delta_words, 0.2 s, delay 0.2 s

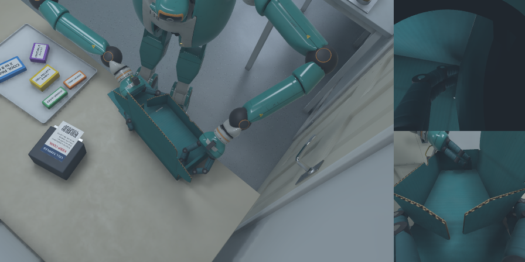R 25 1087 566, 62 34 -71, -74 -2 -67, 126, tips 0 -90 136, 12 87 138, -12 84 141. L 150 1078 378, -62 61 -50, 69 12 -71, 9, tips 0 17 145, 12 -8 144, -12 -11 144. Base. Camera 1963, 15 89 42, 99 -17 0

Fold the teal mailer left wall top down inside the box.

R near 2 tipaway 0t500505503i500498501m500498501 L left 2 away 1 tipaway 2 cw 1 tipright 1 close 9t500492497i500500500m500500500
